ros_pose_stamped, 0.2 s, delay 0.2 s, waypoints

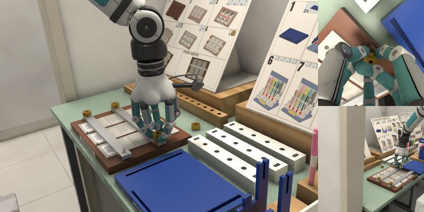R 512 -252 50, 0 0 -100, -100 9 0, 18, tips 0 -18 147, 17 0 147, -9 -11 122, -15 12 147, -15 -11 147. Base. Camera 205 -822 392, 45 81 -39, 85 -52 -9
pose: {position: {x: 0.5118, y: -0.2518, z: 0.0500}, orientation: {x: -0.674, y: 0.738, z: -0.002, w: 0.000}}
gripper: {position: 0.0179}
thumb: {thumb_x: 0.0000, thumb_y: -0.0175, thumb_z: 0.1469}
index: {index_x: 0.0168, index_y: -0.0004, index_z: 0.1473}
middle: {middle_x: -0.0086, middle_y: -0.0113, middle_z: 0.1219}
ring: {ring_x: -0.0150, ring_y: 0.0118, ring_z: 0.1473}
little: {little_x: -0.0152, little_y: -0.0108, little_z: 0.1467}
base: {forward: 0.0000, left: 0.0000, turn_left: 0.000}

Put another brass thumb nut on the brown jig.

pose: {position: {x: 0.5116, y: -0.2511, z: 0.0499}, orientation: {x: -0.607, y: 0.794, z: -0.002, w: 0.000}}
gripper: {position: 0.0148}
thumb: {thumb_x: 0.0000, thumb_y: -0.0187, thumb_z: 0.1464}
index: {index_x: 0.0150, index_y: -0.0122, index_z: 0.1455}
middle: {middle_x: -0.0088, middle_y: -0.0118, middle_z: 0.1207}
ring: {ring_x: -0.0016, ring_y: 0.0137, ring_z: 0.1443}
little: {little_x: -0.0203, little_y: 0.0021, little_z: 0.1454}
base: {forward: 0.0001, left: -0.0001, turn_left: 0.000}
